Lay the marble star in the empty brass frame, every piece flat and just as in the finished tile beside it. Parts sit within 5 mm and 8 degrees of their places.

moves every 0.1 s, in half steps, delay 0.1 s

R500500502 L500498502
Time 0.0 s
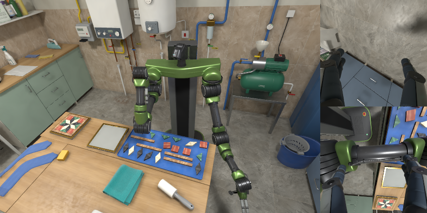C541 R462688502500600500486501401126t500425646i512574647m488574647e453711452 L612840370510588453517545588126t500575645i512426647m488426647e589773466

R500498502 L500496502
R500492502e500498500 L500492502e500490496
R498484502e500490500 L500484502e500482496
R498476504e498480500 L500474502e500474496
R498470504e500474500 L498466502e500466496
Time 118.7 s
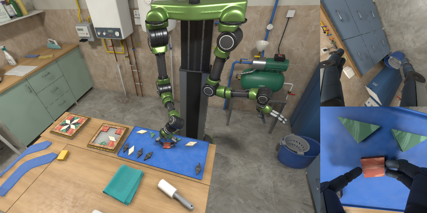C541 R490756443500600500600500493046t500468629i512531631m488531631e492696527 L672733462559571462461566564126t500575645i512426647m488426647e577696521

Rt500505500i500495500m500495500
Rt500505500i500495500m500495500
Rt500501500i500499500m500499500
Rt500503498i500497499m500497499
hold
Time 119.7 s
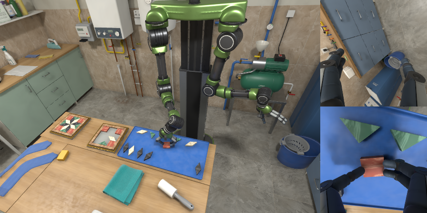C541 R490753443500600500600500493036t500473629i512527631m488527631e492696527 L672733462559571462461566564126t500575645i512426647m488426647e577696521

R470468506500502500500
R443468510500504500500
R415468514500506500500t500509496i500494498m500494498
R385474518500506500500
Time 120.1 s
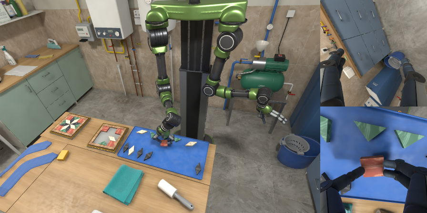C541 R485748444500600500600500492036t500473629i512527631m488527631e491696528 L672733462559571461461566564126t500575645i512426647m488426647e577696521

R361484521500508500500
R349492524500508500500i500493497m500493497
R343496524500508502500
R343498524500508502500
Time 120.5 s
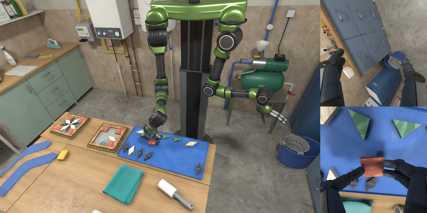C541 R462746447501600500599499488036t500473629i512527631m488527631e487696530 L672733462559571461461566564126t500575645i512426647m488426647e577696521

R341498525500508502500
R341498525500508502500
R341498523498508502500
R343498522498508502500
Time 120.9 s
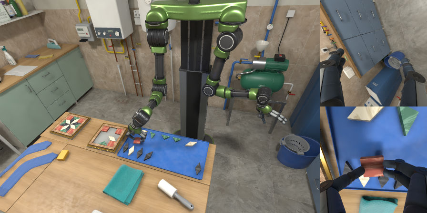C541 R433746451501600500598499483036t500473629i512527631m488527631e481696528 L672733462559571461461566564126t500575645i512426647m488426647e577696521

R343498522500510502500
R343498524500510502500
R341498523500510502500
R341498523500508502500
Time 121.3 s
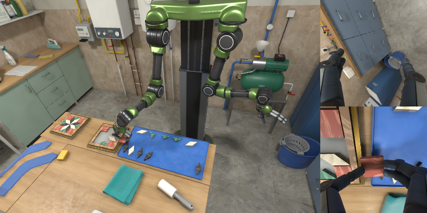C541 R408746455501600500597499477036t500473629i512527631m488527631e472693522 L672733462559571461461566564126t500575645i512426647m488426647e577696521

R341498523500508502500
R343498524500508502500
R345500524498508502500
R357502522498508502500
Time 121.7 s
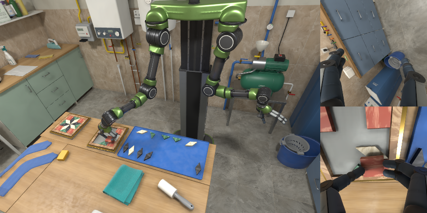C541 R382746458501600500596499473036t500473629i512527631m488527631e458687515 L672733462559571461461566564126t500575645i512426647m488426647e577696521

R375504518
R405506514500506502500
R433506510
R462508507
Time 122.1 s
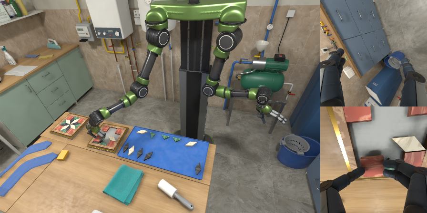C541 R364748461501600500595499470036t500473629i512527631m488527631e445680511 L672733462559571461461566564126t500575645i512426647m488426647e577696521

R484508503
R496506502
hold
R502500500
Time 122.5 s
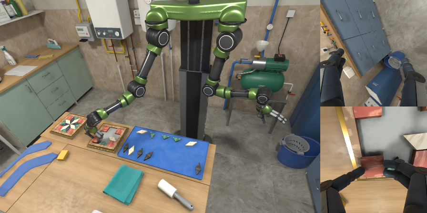C541 R361749461500600500595500469036t500473629i512527631m488527631e444678510 L672733462559571461461566564126t500575645i512426647m488426647e577696521

Rt500510495i500493498m500493498
hold
hold
hold
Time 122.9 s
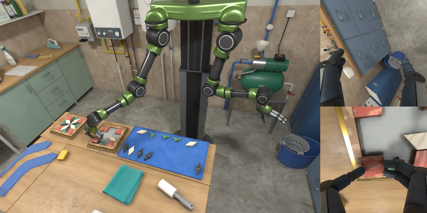C541 R361749461500600500595500469036t500474629i512527631m488527631e443678510 L672733462559571461461566564126t500575645i512426647m488426647e577696521

hold
R504496502
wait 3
R506498502498502500500
R508500503
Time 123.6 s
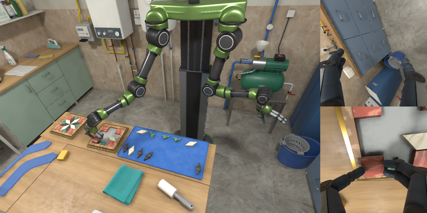C541 R362749461500600500595500469036t500474629i512527631m488527631e444678510 L672733462559571461461566564126t500575645i512426647m488426647e577696521

hold
R504502504
R502504502
R502510502
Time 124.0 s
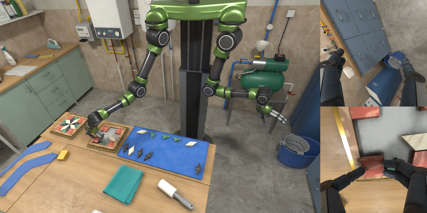C541 R362750461500600499595500469036t500474629i512527631m488527631e445679510 L672733462559571461461566564126t500575645i512426647m488426647e577696521

R502512502
R500512502
R498508500
R498504498500498502500
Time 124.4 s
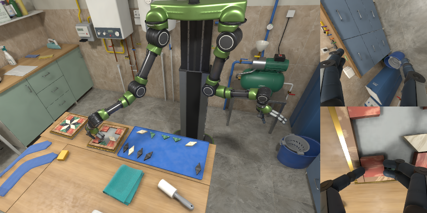C541 R362752461500600499595500469036t500474629i512527631m488527631e444679510 L672733462559571461461566564126t500575645i512426647m488426647e577696521

R498500498
hold
hold
hold
R502496502t500507497i500494498m500494498
